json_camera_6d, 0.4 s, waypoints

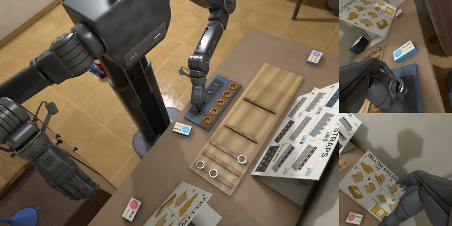R -209 146 541, 17 51 84, 72 52 -46, 81, tips 13 -10 103, 18 89 104, 3 90 105, -11 90 102, -24 88 86. L 122 -31 1025, 17 51 84, 14 -86 49, 19, tips 14 -17 91, 14 -59 92, 6 -38 53, -9 -36 47, -19 -35 43. Base. Camera 1690, -17 -51 -84
{"right": {"position": [-0.209, 0.146, 0.541], "rotation": [0.672, -0.687, 0.278, 0.721, 0.520, -0.458], "gripper": 0.081, "thumb": [0.013, -0.010, 0.103], "index": [0.018, 0.089, 0.104], "middle": [0.003, 0.090, 0.105], "ring": [-0.011, 0.090, 0.102], "little": [-0.024, 0.088, 0.086]}, "left": {"position": [0.122, -0.031, 1.025], "rotation": [-0.975, -0.038, 0.219, 0.144, -0.859, 0.491], "gripper": 0.019, "thumb": [0.014, -0.017, 0.091], "index": [0.014, -0.059, 0.092], "middle": [0.006, -0.038, 0.053], "ring": [-0.009, -0.036, 0.047], "little": [-0.019, -0.035, 0.043]}, "base": [0.000, 0.000, 0.000]}

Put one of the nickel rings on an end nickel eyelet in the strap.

{"right": {"position": [-0.209, 0.146, 0.541], "rotation": [0.672, -0.686, 0.279, 0.721, 0.519, -0.459], "gripper": 0.081, "thumb": [0.013, -0.010, 0.103], "index": [0.018, 0.089, 0.104], "middle": [0.003, 0.090, 0.105], "ring": [-0.011, 0.090, 0.102], "little": [-0.024, 0.088, 0.086]}, "left": {"position": [0.122, -0.029, 1.028], "rotation": [-0.975, -0.038, 0.219, 0.143, -0.861, 0.488], "gripper": 0.014, "thumb": [0.014, -0.020, 0.090], "index": [0.015, -0.055, 0.090], "middle": [0.006, -0.038, 0.056], "ring": [-0.009, -0.035, 0.049], "little": [-0.018, -0.035, 0.044]}, "base": [0.000, 0.000, 0.000]}
